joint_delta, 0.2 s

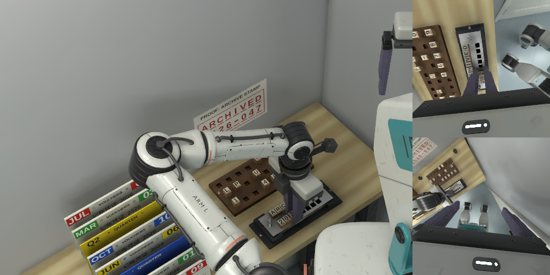R joints 145 0 -119 52 149 -107 46, 440 -32 1188, 0 0 -100, 0 -100 0, 128. L joints 113 46 -120 119 98 -72 16, 392 198 820, 0 0 -100, -77 -64 0, 16. Torso joints 269. Camera -490 200 2149, 63 13 -76, 10 -99 -9

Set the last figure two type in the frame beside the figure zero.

L497499499497498502495515
